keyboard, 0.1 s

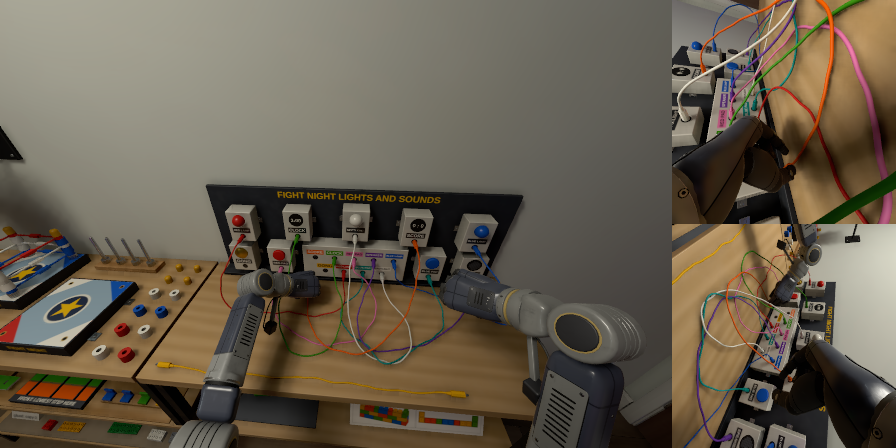R 264 412 354, 29 65 71, -92 0 38, 7, tips 15 31 125, 15 63 125, 7 43 74, -10 40 66, -21 39 59. L -90 602 535, -6 77 64, -100 0 -9, 8, tips 15 -31 124, 15 -63 126, 6 -44 74, -10 -40 66, -21 -39 60. Base. Camera 626, 0 54 84, 100 0 0

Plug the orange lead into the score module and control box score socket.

L> a1 f5 w3
